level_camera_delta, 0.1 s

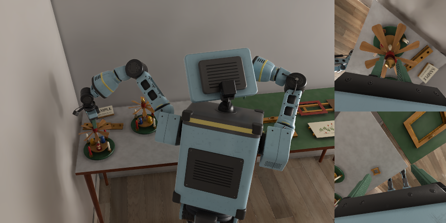R 348 1146 1465, 0 100 0, 95 0 -31, 110. L -459 1258 1363, 0 100 0, -44 0 90, 34. Base. Camera 1462, -2 65 76, 100 3 0

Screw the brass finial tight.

R500500500 L500500500500463500500
